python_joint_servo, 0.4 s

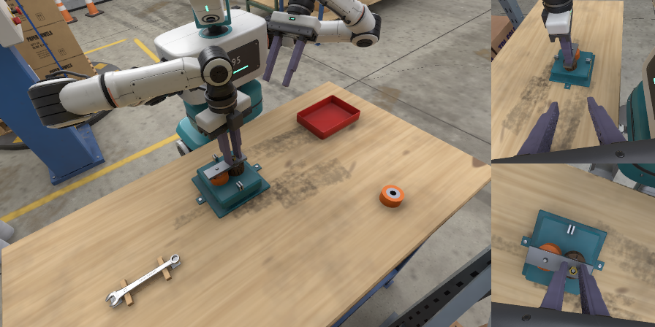R joints 128 45 -105 117 -61 90 62, 361 -176 978, -1 0 -100, -12 99 0, 21. L joints 88 40 -37 133 -71 90 25, 296 39 1087, 19 -63 -76, -96 -29 0, 52. Torso joints 263. Camera 805 -408 1488, -58 35 -74, 60 79 -10
right.servo_j([2.235, 0.792, -1.826, 2.046, -1.056, 1.577, 1.077])
right.gripper.move(0.021)
left.servo_j([1.535, 0.693, -0.646, 2.316, -1.237, 1.576, 0.444])
left.gripper.move(0.052)
torso.move(0.263)

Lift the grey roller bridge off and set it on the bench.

right.servo_j([2.342, 0.772, -1.954, 2.048, -1.009, 1.501, 1.934])
left.servo_j([1.535, 0.693, -0.646, 2.316, -1.238, 1.575, 0.444])
